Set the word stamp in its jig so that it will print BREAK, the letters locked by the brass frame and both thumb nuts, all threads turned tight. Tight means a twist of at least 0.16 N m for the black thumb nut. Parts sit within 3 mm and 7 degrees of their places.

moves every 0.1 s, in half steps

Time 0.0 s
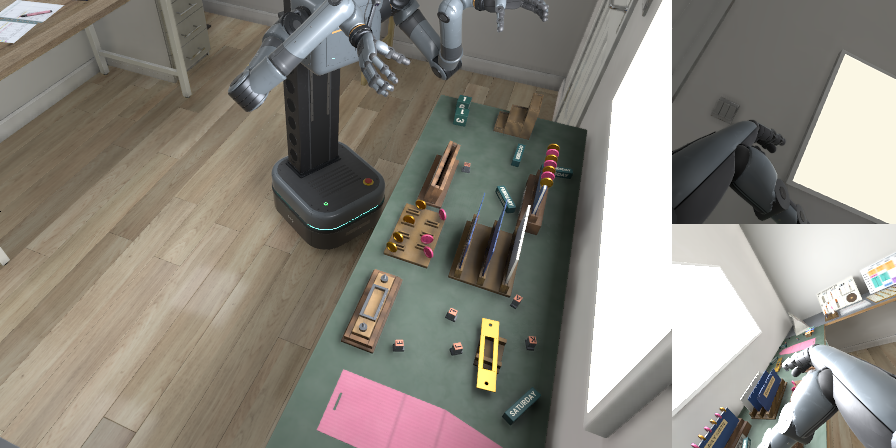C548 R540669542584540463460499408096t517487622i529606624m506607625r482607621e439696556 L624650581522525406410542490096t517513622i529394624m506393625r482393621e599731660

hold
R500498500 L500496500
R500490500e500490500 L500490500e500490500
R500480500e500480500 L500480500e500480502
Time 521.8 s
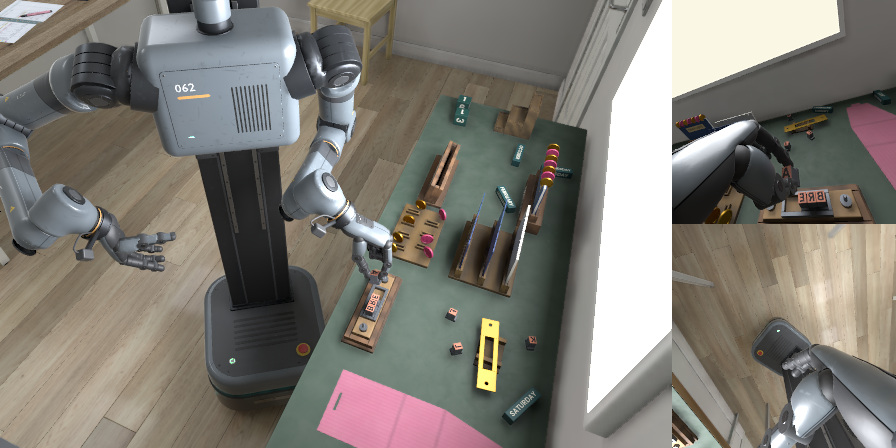C548 R411700414588540527456589511096t517487622i529606623m506607625r482607621e325659467 L522712412511594469401513502004t517468623i525441625m506455563r486458556e501691514

hold
hold
L500500498
L492498492500504500500
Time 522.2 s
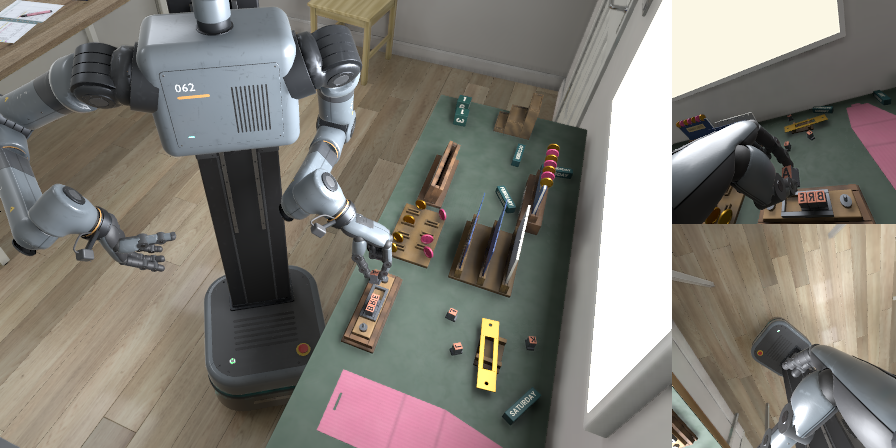C548 R411700414588540528456589511096t517487622i529606623m506607625r482607621e325659467 L522712412511594469401513503004t517468623i525441625m506455563r486458556e501691514

L484496483500506502500
L481500478500506502500
L481504480500508500500
L489502488t503484495
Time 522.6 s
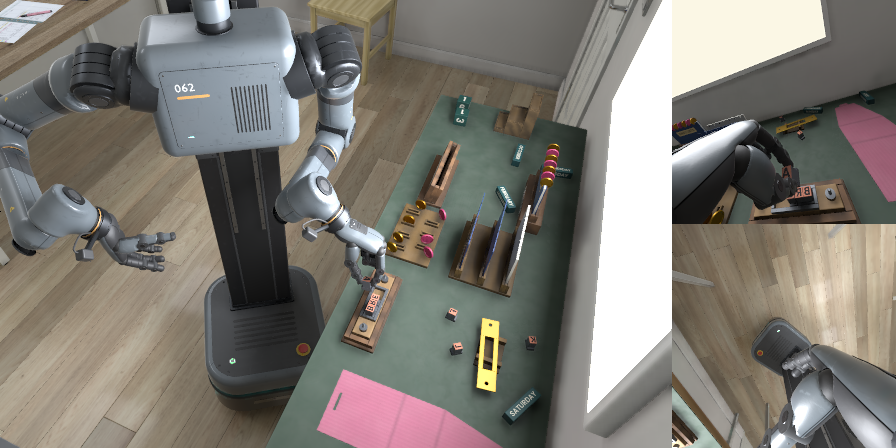C548 R411700414588540527456589511096t517487622i529606623m506607625r482607621e325659467 L518712408509594468401512508004t517468623i525441625m506455563r486458556e500693511

L497500497
hold
hold
B500500502
B500500512
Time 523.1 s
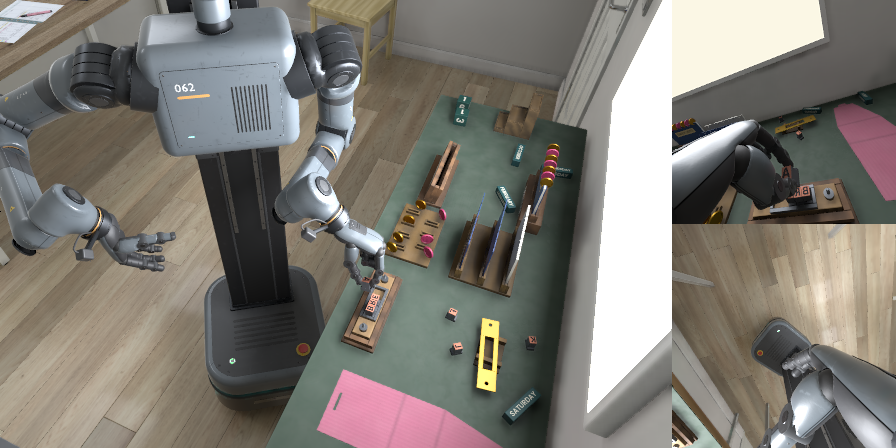C548 R411700414588540528456589511096t517487622i529606623m506607625r482607621e325659467 L518712408509594468401512508003t517468623i525441625m506455563r486458556e500693511

B500500529
R502500500 L502500502 B500500546
B500500553
B500500547
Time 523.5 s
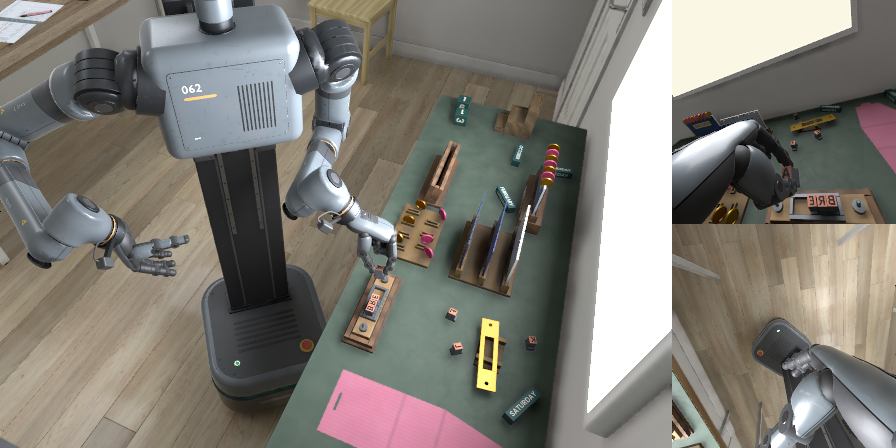C548 R420700411584540538455589506096t517487622i529606623m506607625r482607621e328659454 L527712417513594470401512496003t517468623i525441625m506455563r486458556e497693518

B500500531
B500500512
hold
L498500498
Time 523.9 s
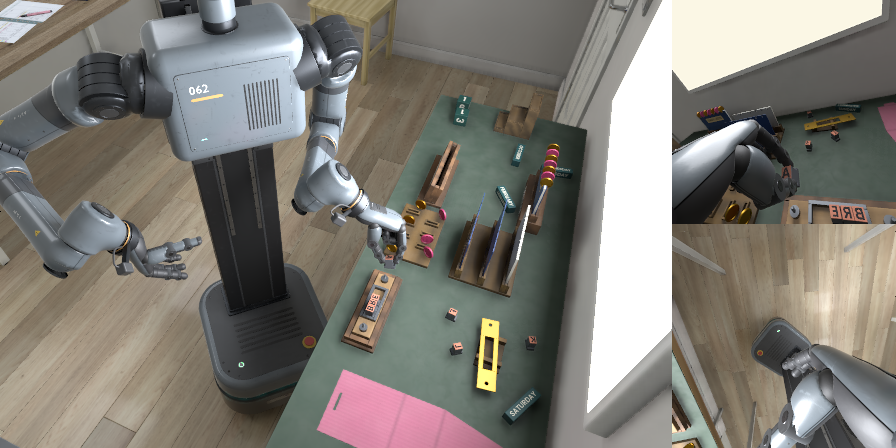C548 R424700410581540543455589503096t517487622i529606623m506607625r482607621e330659447 L531712423515594470401512490003t517468623i525441625m506455563r486458556e495693521

hold
L500500500
hold
hold
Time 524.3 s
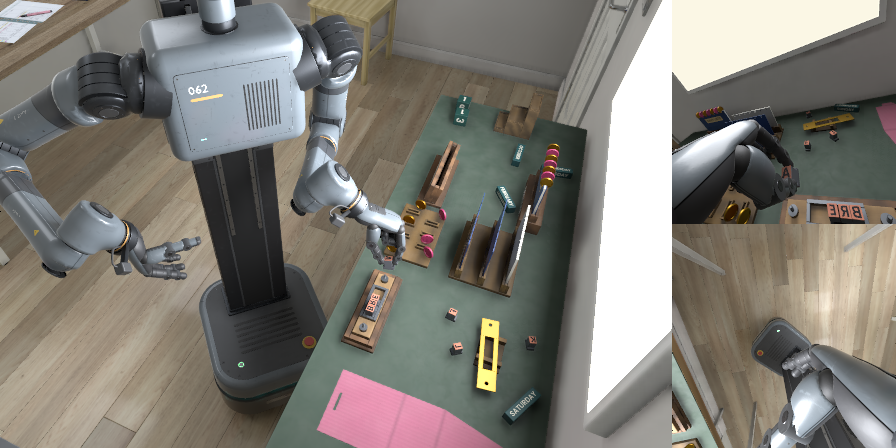C548 R424700410581540542455589504096t517487622i529606623m506607625r482607621e330659447 L530712422515594470401512491003t517468623i525441625m506455563r486458556e495693521

L507498511500496500500
L513496520500494500500
L516498523500494500500
L516502523500492500500
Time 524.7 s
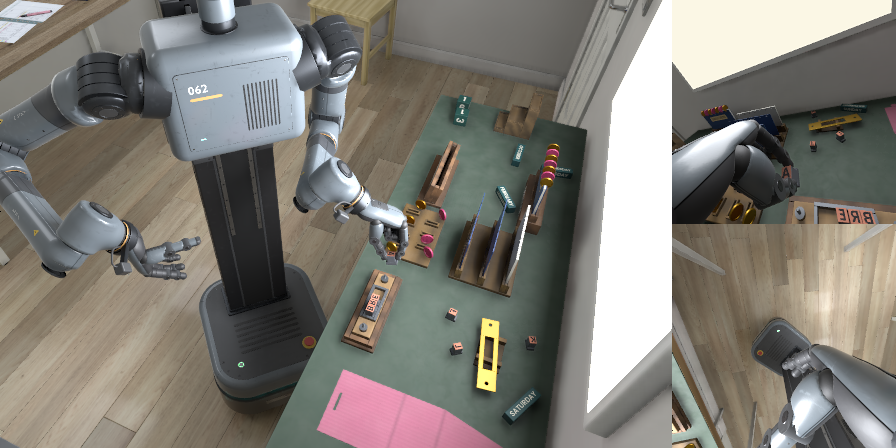C548 R424700410581540542455589504096t517487622i529606623m506607625r482607621e330659447 L532711426515594471402512487003t517468623i525441625m506455563r486458556e494692523

L509504514
hold
hold
hold
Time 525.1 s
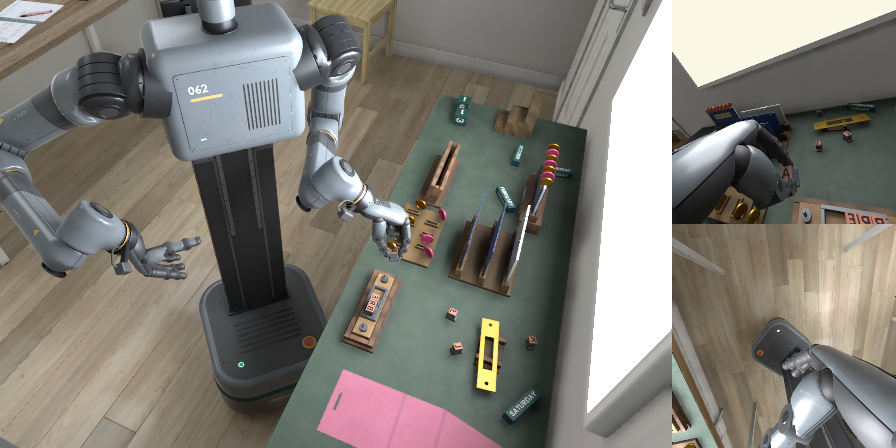C548 R424700410581540542455589504096t517487622i529606623m506607625r482607621e330659447 L534712427516594471402512485003t517468623i525441625m506455563r486458556e494691524

B500500495
B500500481
B500500462
R498500500 B500500449
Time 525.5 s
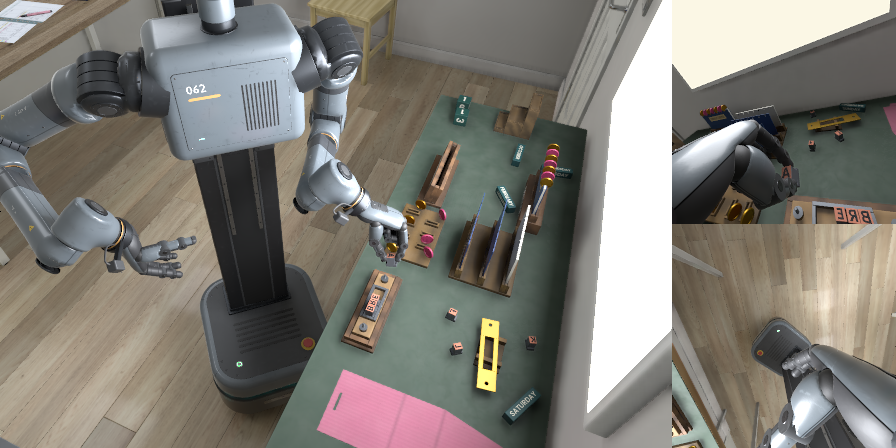C548 R420700411583540538455589506096t517487622i529606623m506607625r482607621e328659453 L531712423515594470401512490003t517468623i525441625m506455563r486458556e496691521

R496500501 L498498498t502485495 B500500448
B500500459
B500500477
R504500499
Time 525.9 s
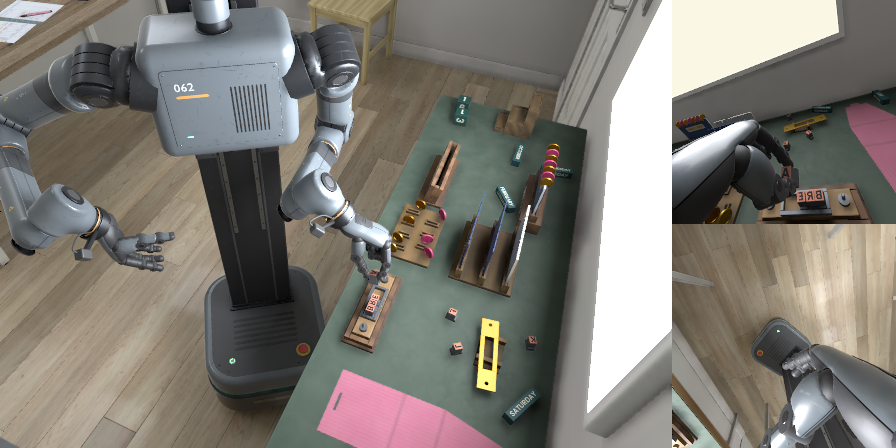C548 R410700414588540527456589512096t517487622i529606623m506607625r482607621e325659468 L521712411511594469401512503003t516468623i525441625m506455563r486458556e500691514

L502502502
L502500502
hold
hold
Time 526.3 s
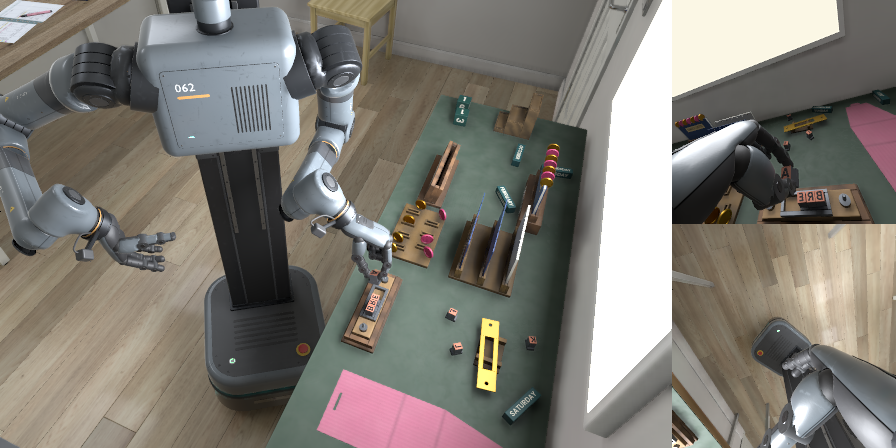C548 R411700414588540527456589512096t517487622i529606623m506607625r482607621e325659467 L522712412511594469401512502003t516468623i525441625m506455563r486458556e500691514

hold
hold
L492498492500504500500e510504490
L484496483500506500500e516508480
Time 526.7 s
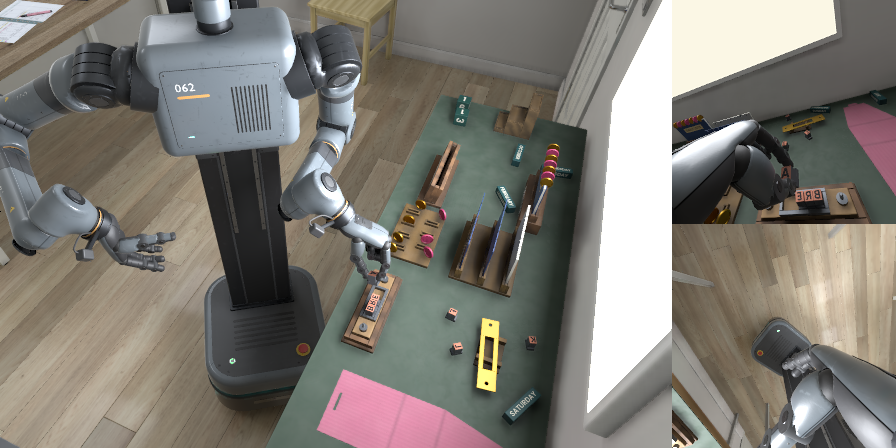C548 R411700414588540527456589511096t517487622i529606623m506607625r482607621e325659467 L521711411510594468401512504003t516468623i525441625m506455563r486458556e501691514

L481500480500506500500e512508479
L481504480500508500500t505485495i499516493
L489502488
L497500497
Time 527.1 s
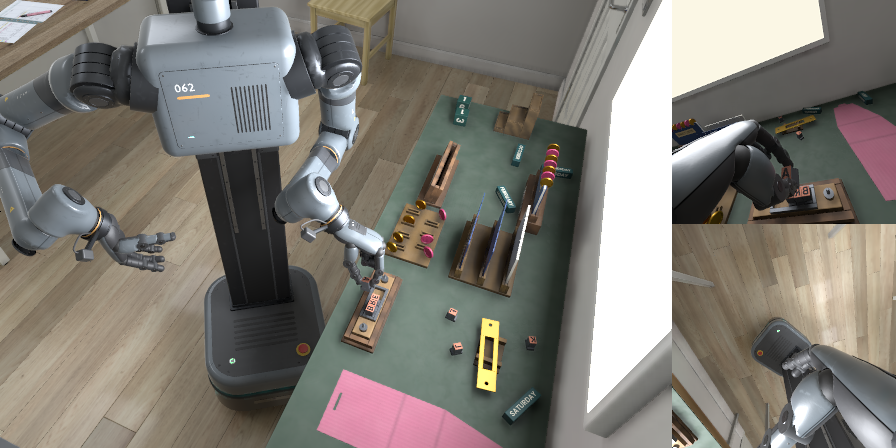C548 R411700414588540527456589512096t517487622i529606623m506607625r482607621e325659467 L518712407509594468401513508003t517468623i525441625m506455563r486458556e503693510

hold
hold
B500500501
B500500511
B500500529
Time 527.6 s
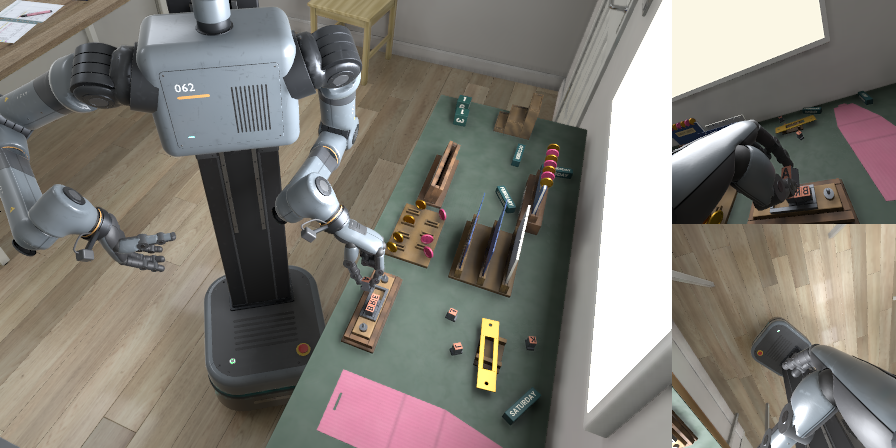C548 R412700414587540528456589511096t517487622i529606623m506607625r482607621e325659467 L518712408510594468401512507003t517468623i525441624m506455563r486458556e502693511

R502500500 B500500546
L504500501 B500500553
B500500547
B500500533
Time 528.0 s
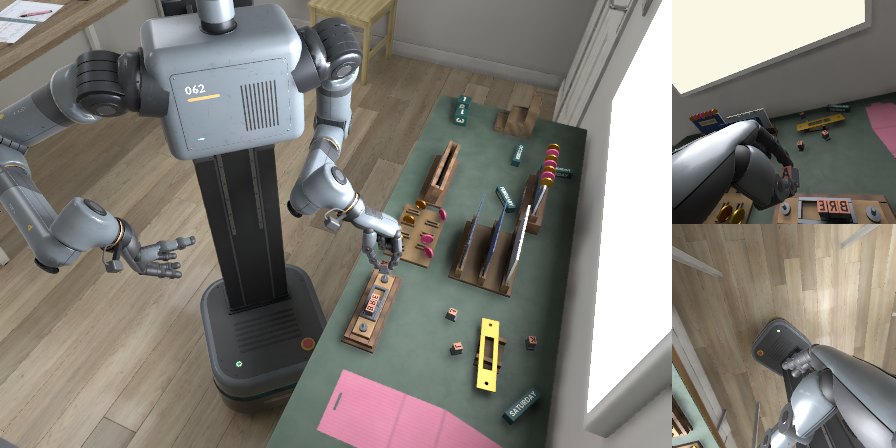C548 R423700410582540540455589505096t517487622i529606623m506607625r482607621e329659450 L529712420514594470401512493004t517468623i525441624m506455563r486458556e498693520

B500500513
R496500501 L496500499
hold
hold
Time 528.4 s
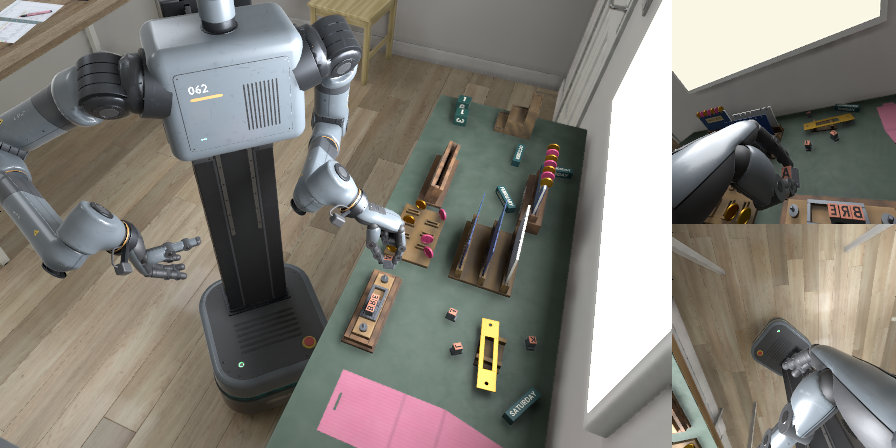C548 R424701410581540542455589504096t517487622i529606623m506607625r482607621e330659447 L530712422515594470401512491004t517468623i525441624m506455563r486458556e497693521

hold
hold
hold
hold
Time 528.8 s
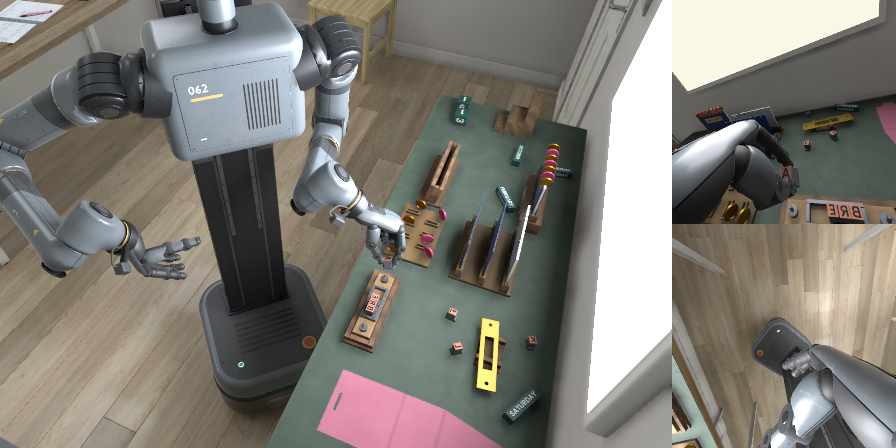C548 R424701410581540542455589504096t517487622i529606623m506607625r482607621e330659448 L530712422515594470401512491004t517468623i525441624m506455563r486458556e497693521

L507498511500496500500
L513496520500494500500
L516498523500494500500
L516504523500492500500
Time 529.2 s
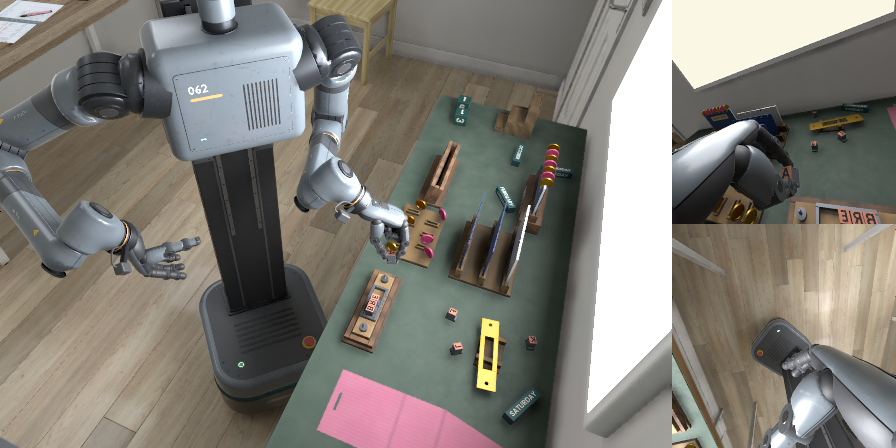C548 R424700410581540542455589504096t517487622i529606623m506607625r482607621e330659448 L533711426516594471402512486004t517468623i525441624m506455563r486458556e496692523

L509504514t503485496
L503500505
hold
L500500500
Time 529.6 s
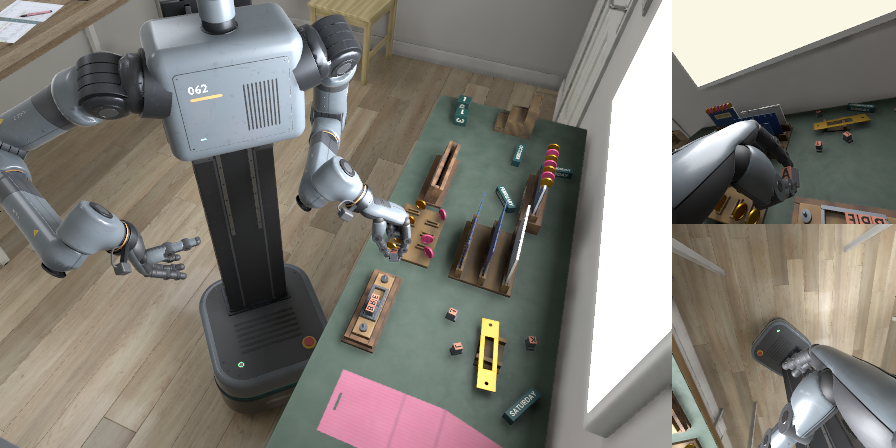C548 R424701410581540542455589504096t517487622i529606623m506607625r482607621e330659447 L534712427516594471402512485004t516469624i525441624m506455563r486458556e496691524

Lt504483495i499515494 B500500498
B500500489
B500500471
R498500500 L498500498 B500500454
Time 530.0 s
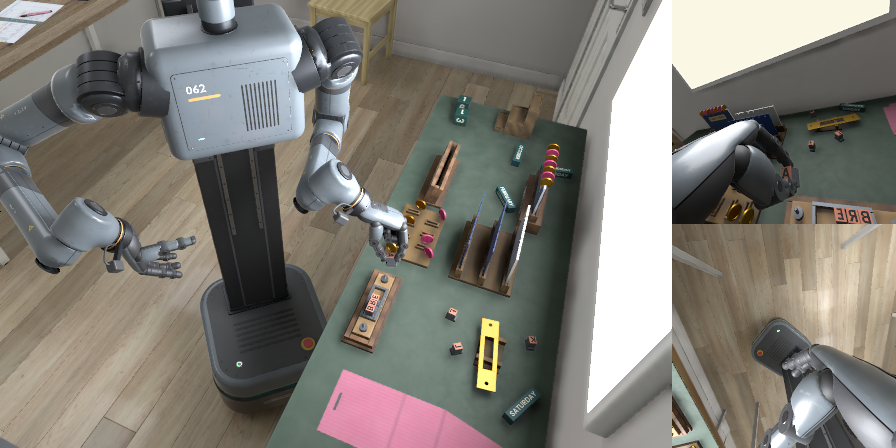C548 R420700411584540538455589506096t517487622i529606623m506607625r482607621e328659451 L531712422515594470401512490004t516468623i525441624m506455563r486458556e497691522

B500500447
B500500453
B500500467
B500500486
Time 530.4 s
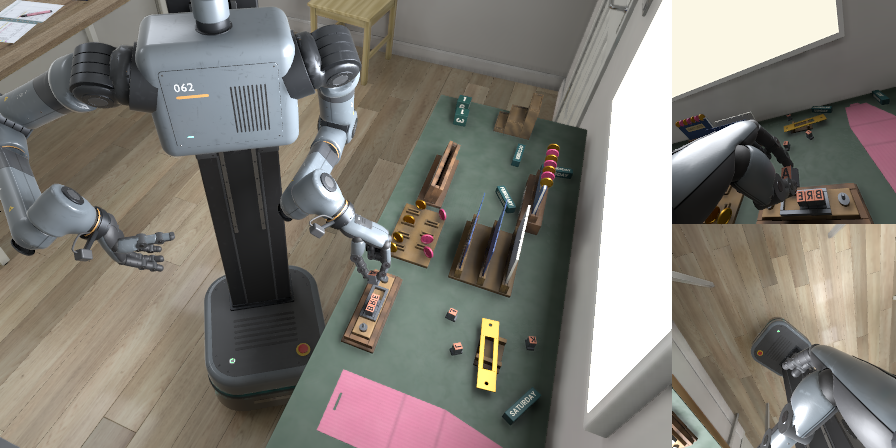C548 R410701414588540527456589512096t517487622i529606623m506607625r482607621e325659468 L521712411511594469401512503004t516468623i525441624m506455563r486458556e502691514

R504500499 L504500501
hold
hold
hold
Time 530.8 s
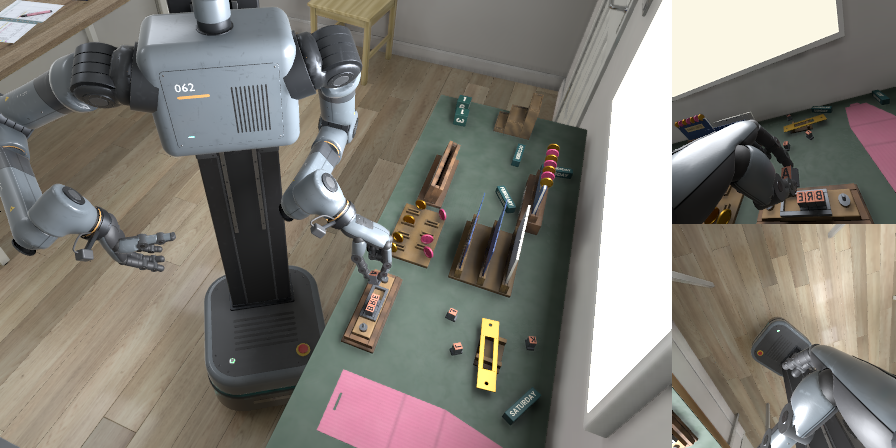C548 R411701414588540527456589512096t517487622i529606623m506607625r482607621e325659468 L522712412511594469401512503004t516468623i525441624m506455563r486458556e502691514

hold
hold
L492498492500504500500
L484496483500506500500
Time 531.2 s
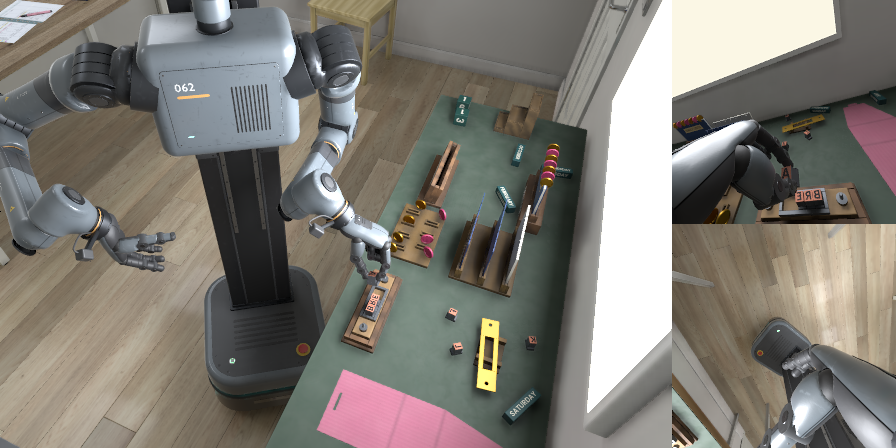C548 R411701414588540527456589512096t517487622i529606623m506607625r482607621e325659468 L521711411510594468401512504004t516468623i525441624m506455563r486458556e502691514

L481500480500506500500
L481504480500508500500
L489502488
L497500497
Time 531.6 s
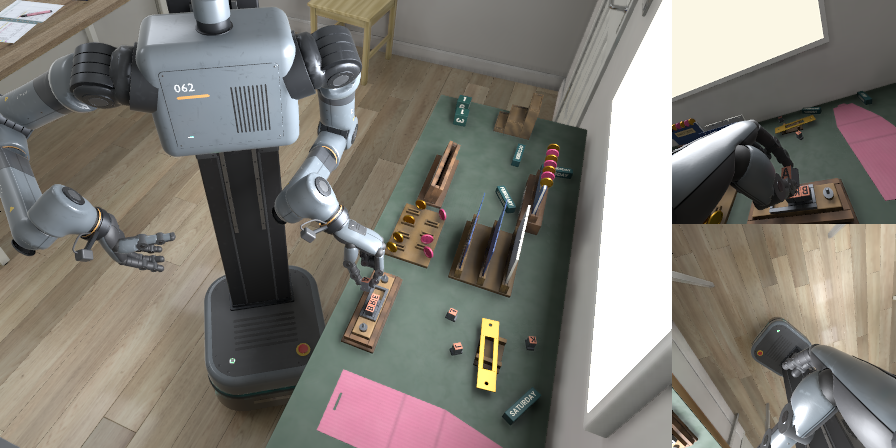C548 R411701414588540527456589512096t517487622i529606623m506607625r482607621e325659468 L518712407509594468401512508004t516468623i525441624m506455563r486458556e502693510

hold
hold
B500500501
B500500511
B500500529
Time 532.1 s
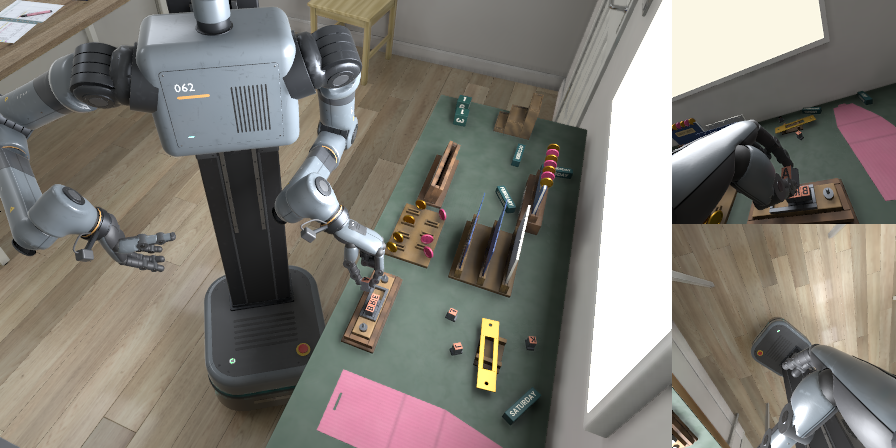C548 R411701414587540528456589511096t517487622i529606623m506607625r482607621e325659467 L518712408509594468401512507004t516468623i525441624m506455563r486458556e502693511

R502500500 L502500502 B500500546
B500500553
B500500547
B500500531
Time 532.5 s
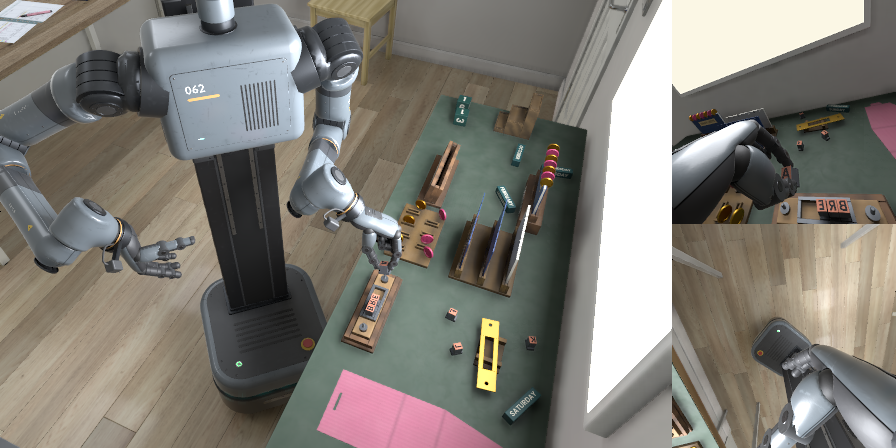C548 R422701410582540540455589505096t517487622i529606623m506607625r482607621e329659450 L529712420514594470401512493004t516468623i525441624m506455563r486458556e497693520

B500500511
hold
hold
hold
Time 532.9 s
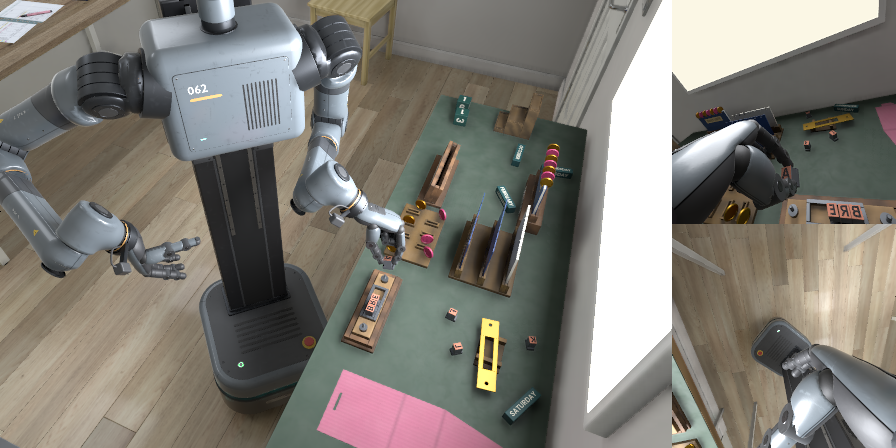C548 R424701410582540542455589504096t517487622i529606623m506607625r482607621e330659448 L530712422515594470401512491004t516468623i525441624m506455563r486458556e497693521

hold
hold
hold
L507498511500496500500
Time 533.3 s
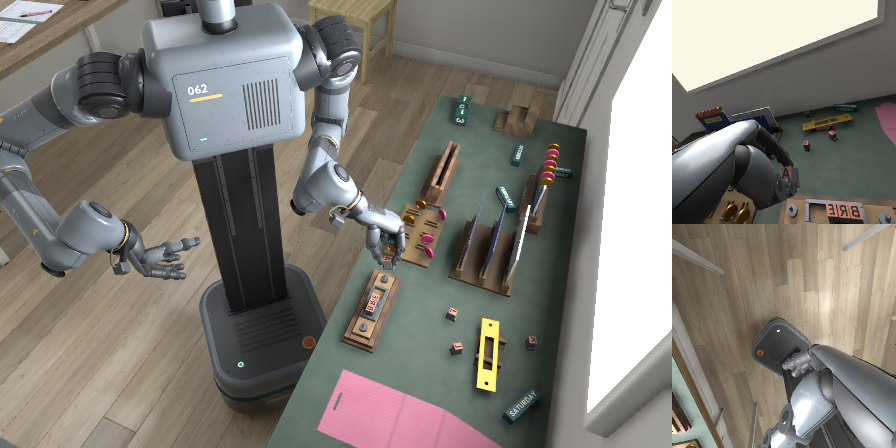C548 R424701410582540542455589504096t517487622i529606623m506607625r482607621e329659448 L530712422515594470401512491004t516468623i525441624m506455563r486458556e497693521

L513496520502494500500
L516500525500492500500
L516502523500492500500
L509502514
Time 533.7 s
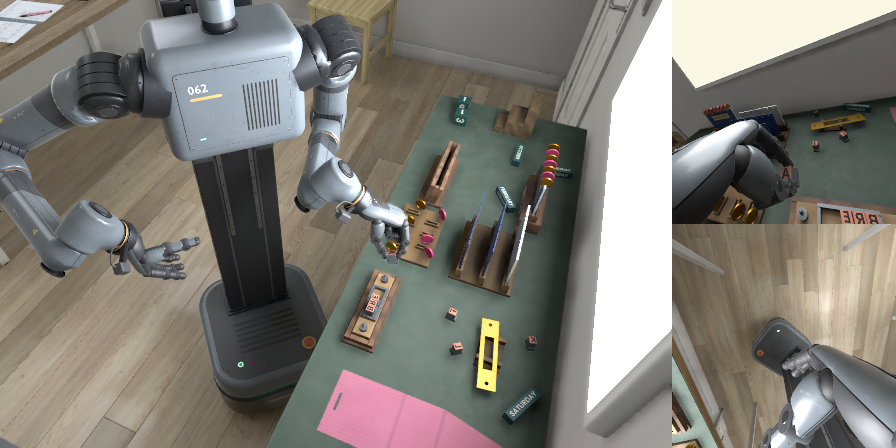C548 R424701410582540542455589504096t517487622i529606623m506607625r482607621e330659448 L533712427516594471402512486004t516468623i525441624m506455563r486458556e496691524

L503500505500498498500
L500500500
hold
hold
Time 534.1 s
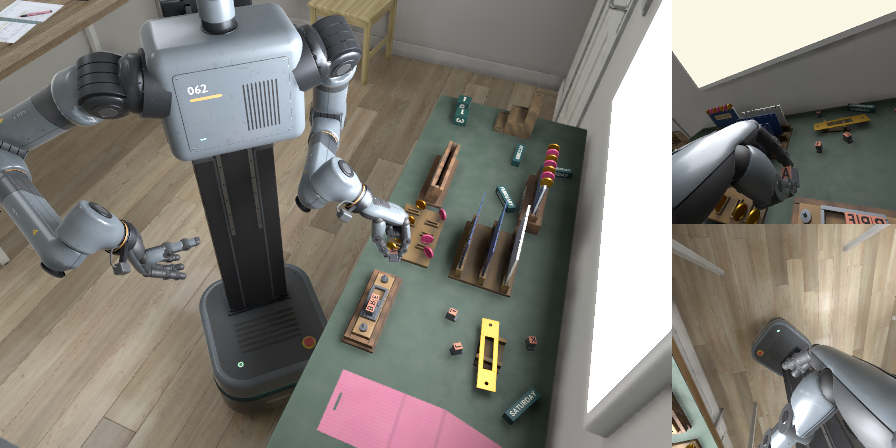C548 R424701410582540542455589504096t517487622i529606623m506607625r482607621e330659448 L534712427517594471402513485004t516468623i525441624m506455563r486458556e495691524

hold
B500500495
B500500480
B500500462
R498500500 B500500449
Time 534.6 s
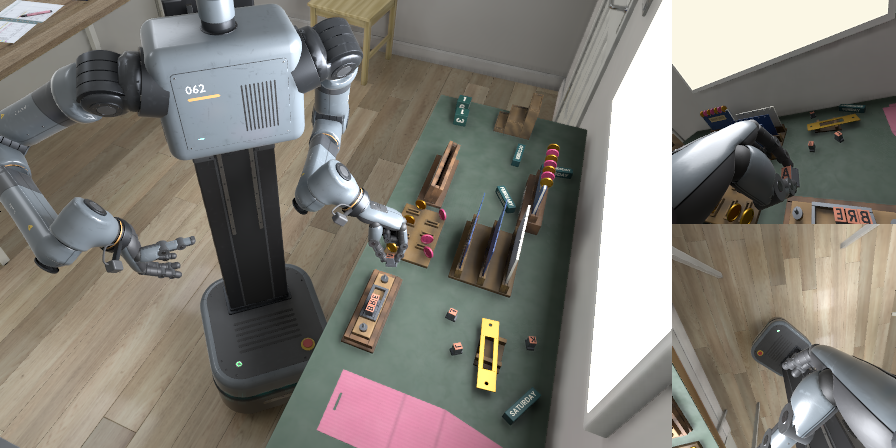C548 R420701411584540537455589506096t517487622i529606623m506607625r482607621e328659454 L531712422515594470401513490004t516468623i525441624m506455563r486458556e498691521

R496500501 L498498498 B500500449
B500500460
B500500479
R504500499 L502502502
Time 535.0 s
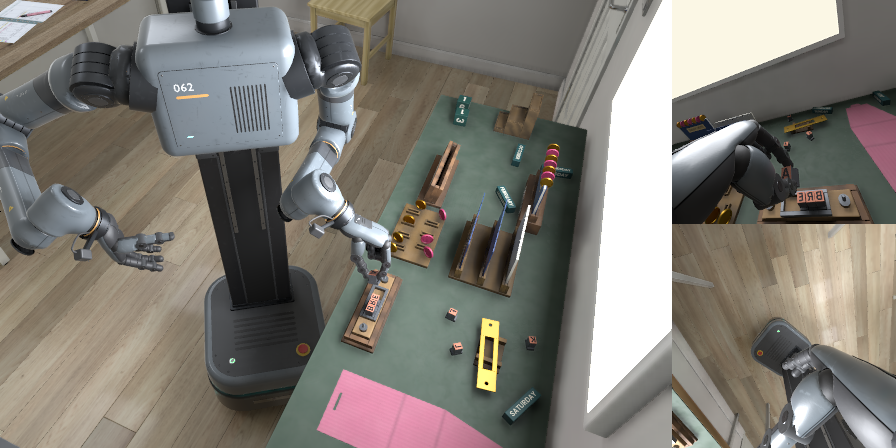C548 R410701414588540527456589512096t517487622i529606623m506607625r482607621e325659469 L521711411512594469401513502004t516468623i525441624m506455563r486458556e501691514

hold
hold
hold
hold
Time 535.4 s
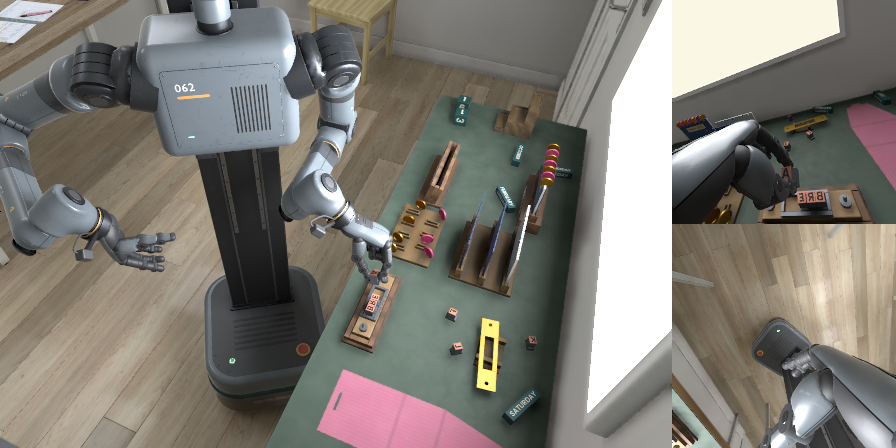C548 R411701414588540527456589512096t517487622i529606623m506607625r482607621e325659468 L522712412512594469401513502004t516468623i525441624m506455563r486458556e501691514

hold
hold
L492498492500504502500
L484496483500506502500
